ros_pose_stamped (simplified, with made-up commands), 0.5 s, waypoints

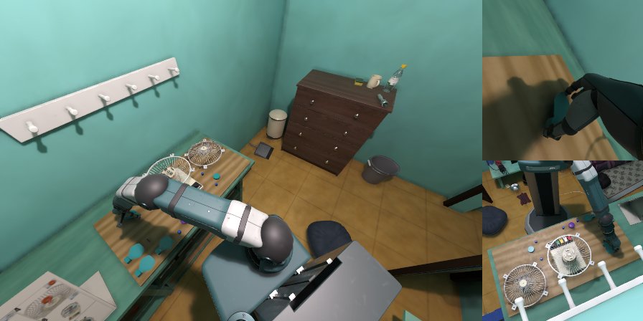R 596 452 820, -1 -11 -99, 71 70 -8, 52, tips 16 2 125, 15 94 126, 6 43 66. Base. Camera 5 132 1666, 54 -35 -77, -54 -84 0
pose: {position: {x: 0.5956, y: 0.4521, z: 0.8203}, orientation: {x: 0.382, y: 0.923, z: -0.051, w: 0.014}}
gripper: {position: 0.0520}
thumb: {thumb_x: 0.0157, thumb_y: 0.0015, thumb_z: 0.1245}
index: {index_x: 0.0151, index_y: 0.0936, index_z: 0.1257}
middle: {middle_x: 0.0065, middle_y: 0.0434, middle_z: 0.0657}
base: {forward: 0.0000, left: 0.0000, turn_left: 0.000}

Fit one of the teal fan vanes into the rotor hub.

pose: {position: {x: 0.6192, y: 0.4099, z: 0.9207}, orientation: {x: 0.418, y: 0.907, z: -0.045, w: 0.014}}
gripper: {position: 0.0373}
thumb: {thumb_x: 0.0156, thumb_y: 0.0109, thumb_z: 0.1254}
index: {index_x: 0.0153, index_y: 0.0838, index_z: 0.1267}
middle: {middle_x: 0.0065, middle_y: 0.0438, middle_z: 0.0640}
base: {forward: -0.0001, left: 0.0000, turn_left: -0.001}
